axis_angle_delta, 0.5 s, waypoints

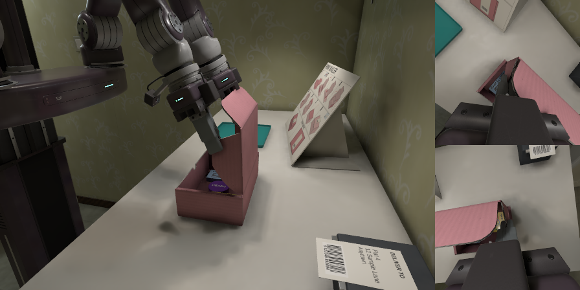R 502 -96 174, 41 1 -91, 2 -100 0, 2. L 507 87 178, 39 16 -91, 53 -85 7, 5. Base. Camera 647 -552 365, -27 89 -37, 96 28 -3

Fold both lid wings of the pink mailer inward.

right position: 0.0 1.0 -0.2; rotation: 0.05 0.01 -1.00 12.3; gripper: 0.0
left position: -0.4 0.9 -0.3; rotation: 0.27 0.12 -0.96 9.7; gripper: 0.0
base: 0.0 0.0 0.0
